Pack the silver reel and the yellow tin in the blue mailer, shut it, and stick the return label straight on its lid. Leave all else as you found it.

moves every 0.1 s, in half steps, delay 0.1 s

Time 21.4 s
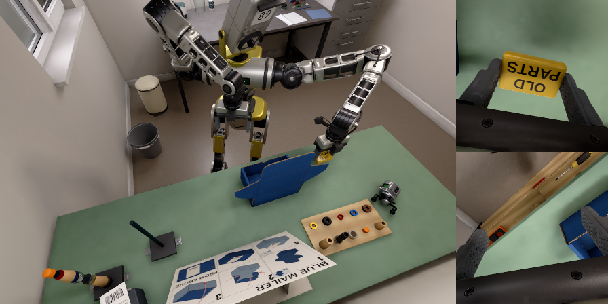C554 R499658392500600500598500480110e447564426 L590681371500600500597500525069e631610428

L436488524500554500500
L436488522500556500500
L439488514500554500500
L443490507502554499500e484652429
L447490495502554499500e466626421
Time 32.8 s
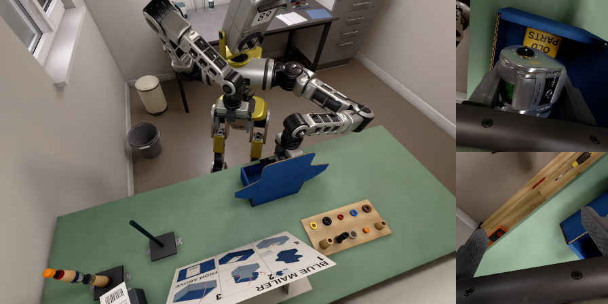C554 R499658392500600500598500480110e447564426 L544674358501600501531500405058e611639384

L453538471499506503500
L481568488
L497586499
L503588501
L502576499
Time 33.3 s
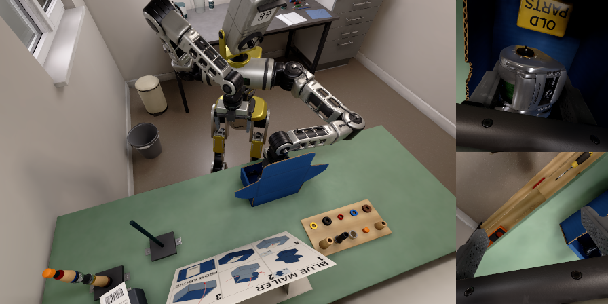C554 R499658392500600500598500480110e447564426 L536689353500600500527500404058e603642378

L502562499
L500546500
L501536502500500500522
L501522502
hold
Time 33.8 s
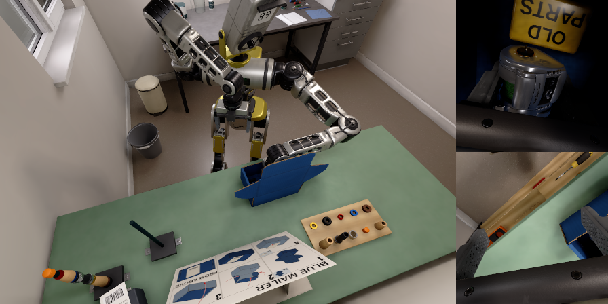C554 R499658392500600500598500480110e447564426 L536704353500600500528500404075e603649380

hold
L500500500
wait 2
L500484500
L500460500
L500434500
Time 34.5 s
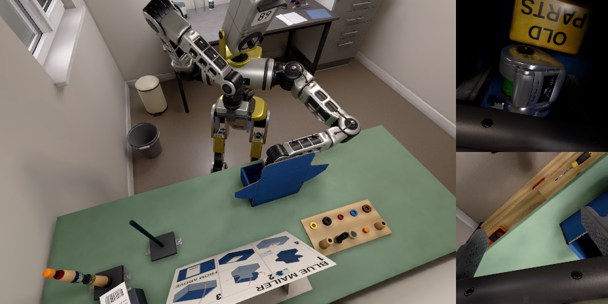C554 R499658392500600500598500480110e447564426 L536703353500600500528500404080e603649380

L500414500e501462491
L501404502e498458490
L501406508e494460489
L501424530e500470496
L502448555e512474504
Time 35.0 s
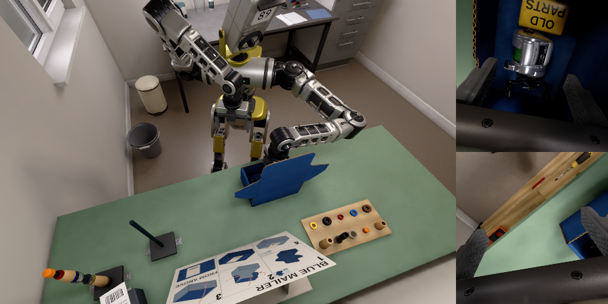C554 R499658392500600500598500480110e447564425 L536680354500600500528500404080e603639378

L502474551e515478507
L500492523
hold
hold
hold
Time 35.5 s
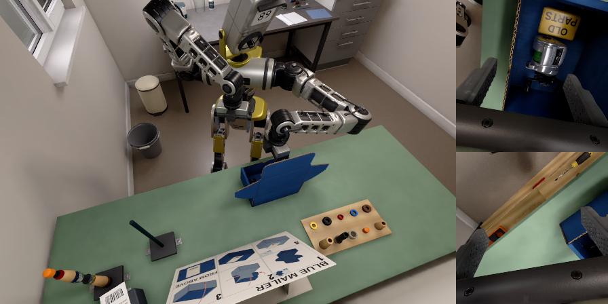C554 R499658392500600500598500480110e447564426 L536673363500600500528500404080e605635378

B500500502
B500500507
B500500514
B500500522
L503500501 B500500529
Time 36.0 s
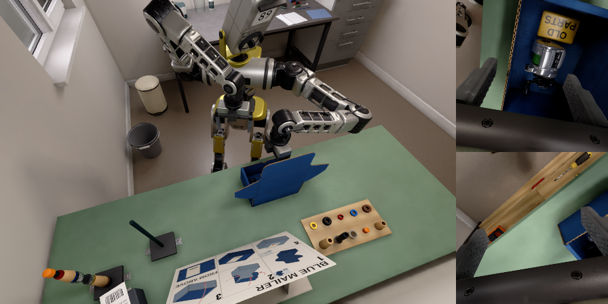C554 R500658392500600500598500482110e448564424 L538673363500600500530500405080e606635380

B500500535
B500500540
R502500499 B500500546
B500500552
B500500558
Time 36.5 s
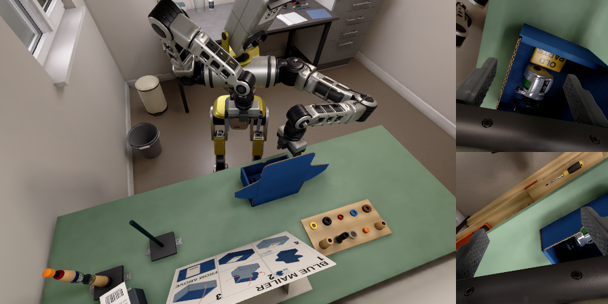C554 R510658392500600500600500496110e454564416 L552673369500600500543500410080e617635395

B500500562
B500500566
L502500499 B500500570
B500500574
L501500502500498500500 B500500577
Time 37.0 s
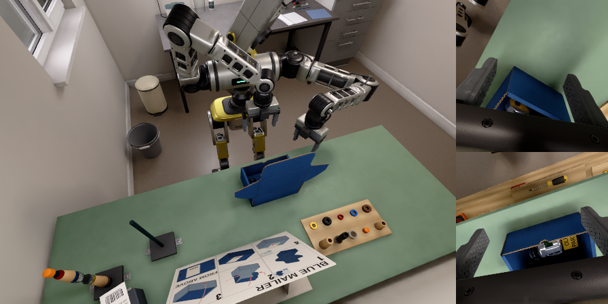C554 R527658394500600500598500520110e467564404 L574673382500600500563500423080e630635424

B500500579
B500500581
B500500582
B500500583
B500500583
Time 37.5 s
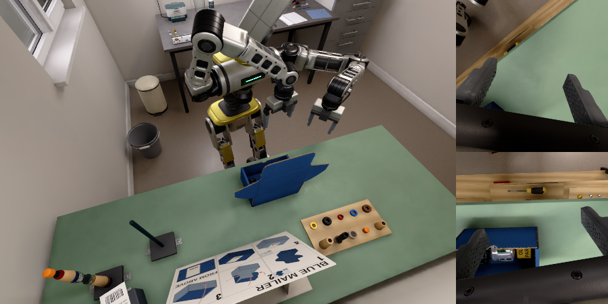C554 R547658403500600500587500549110e486564394 L595673406500600500584500446080e636635462

B500500583
B500500582
B500500580
B500500577
B500500575
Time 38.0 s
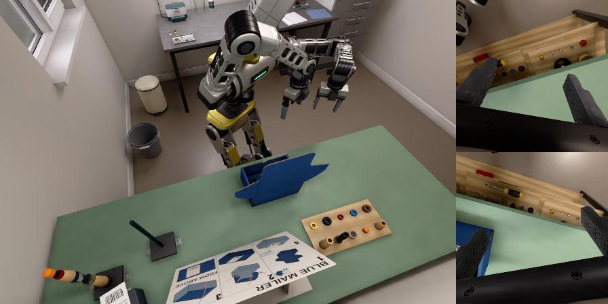C554 R563658418500600500567500574110e508564391 L608673435500600500597500475080e629635502

B500500572
B500500568
B500500563
B500500559
B500500554
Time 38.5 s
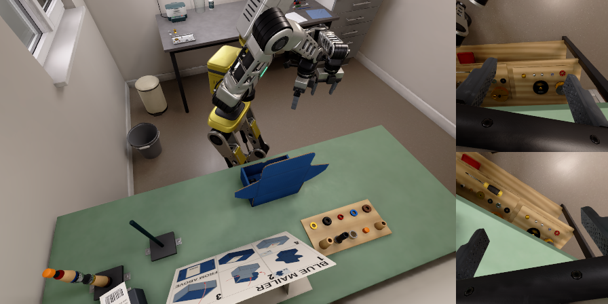C554 R573658434500600500545500589110e527564393 L611673463500600500600500502080e614635533

B500500549
L501500497 B500500543
B500500537
B500500530
B500500524
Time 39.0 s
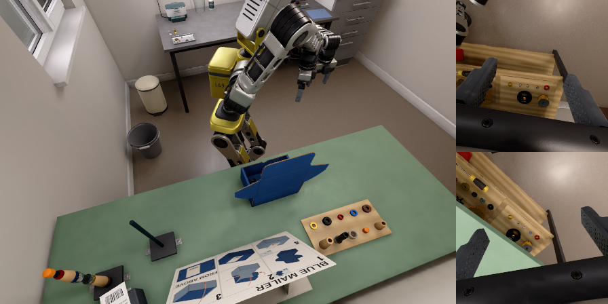C554 R577658446500600500528500596110e539564398 L609673481500600500598500520080e599635551

B500500517
R499500498 L499500498500502500500 B500500510
B498500504
B489500500
B474500499
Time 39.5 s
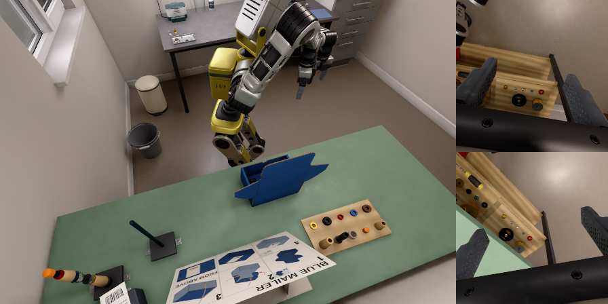C554 R577658450500600500523500597110e542564399 L608673487500600500597500525080e594635556

B460500500
B452500501
B451500501
B458500500
B472500500
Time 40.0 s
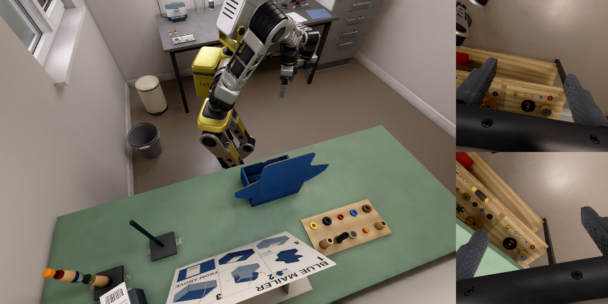C554 R557658455500600500523500597110e522564404 L587673492500600500597500525080e574635560

B488500499
L506502500 B499500495
B503500486
B502500476
B500500466
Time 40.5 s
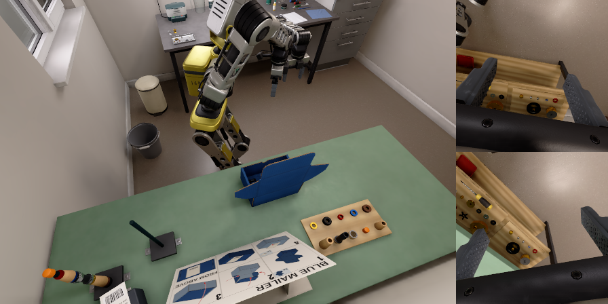C554 R549658455500600500525500597110e514564405 L581673491500600500597500523080e568635560

L499500498 B499500458
R499500498 B499500450
L499500498 B499500442
B500500435
B500500430
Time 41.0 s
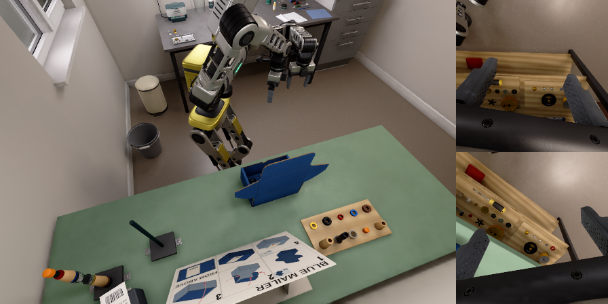C554 R546658443500600500541500591110e502564400 L583673474500600500600500506080e583635544

B500500426
B500500423
B500500422
B500500421
B500500422
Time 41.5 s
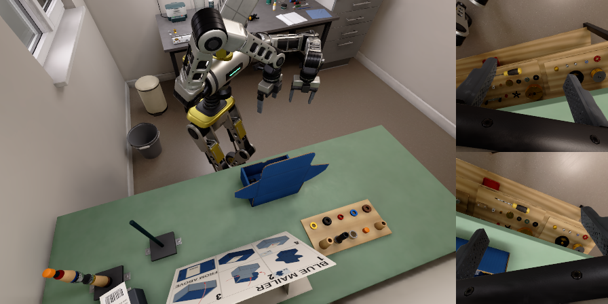C554 R536658426500600500565500576110e482564397 L581673444500600500597500477080e600635512

L499500498 B500500424
B500500428
L500500500 B500500432
B500500438
B500500444
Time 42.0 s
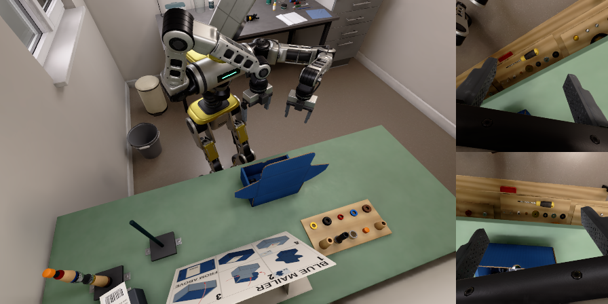C554 R522658412500600500584500554110e462564399 L570673417500600500587500451080e608635476

B500500452
L501500502 B500500461
B500500470
B500500479
B500500489
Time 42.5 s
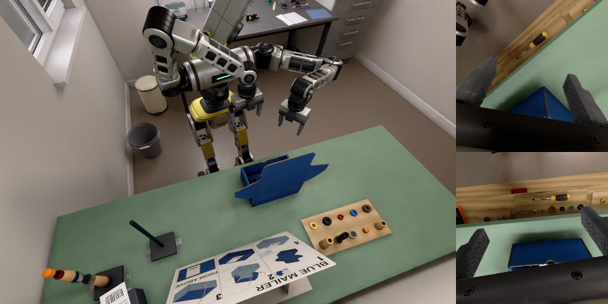C554 R512658406500600500592500539110e450564404 L560673402500600500577500437080e607635454

R503500501 L503500501
hold
hold
hold
hold
R495488465507522497482e472514461 L508490476495508508495
